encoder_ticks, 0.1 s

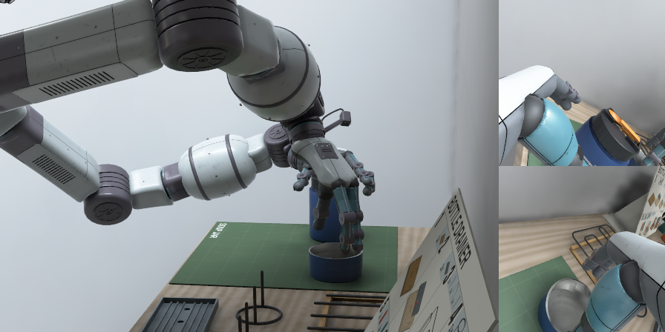R joints 138 24 -120 95 -97 97 -35, 767 -135 81, -1 0 -100, 21 -98 0, 119, tips 22 -12 152, 30 128 154, 5 128 154. L joints 66 31 -18 81 101 -62 17, 834 148 99, -22 -93 -31, -97 24 -3, 119, tips 22 14 152, 30 -130 153, 6 -130 155. Torso joints 401. Base. Camera 419 -1517 505, 14 97 -21, 99 -15 -2
3613,2322,685,3134,949,3157,1651,119,22,-12,152,30,128,154,5,128,154,2795,2403,1841,2975,3200,1344,2240,119,22,14,152,30,-130,153,6,-130,155,401,0,0,2048

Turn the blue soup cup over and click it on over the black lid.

3611,2321,684,3133,948,3156,1651,116,21,-7,153,30,126,154,5,126,154,2796,2403,1841,2974,3200,1344,2240,119,22,14,152,30,-130,154,6,-130,155,401,0,0,2048
